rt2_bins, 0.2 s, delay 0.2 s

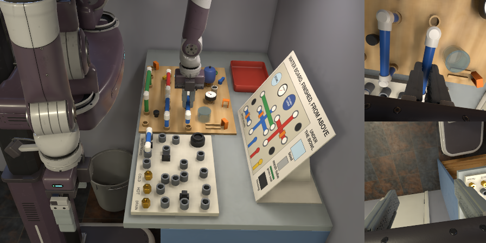R 94 -380 247, 0 0 -100, 0 100 0, 94. L 344 173 89, -1 0 -100, 100 -1 -1, 14. Base. Camera 278 -832 828, 4 77 -63, 100 -2 4

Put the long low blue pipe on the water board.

0 128 127 128 128 128 128 0 116 88 140 130 127 128 255 128 128 128
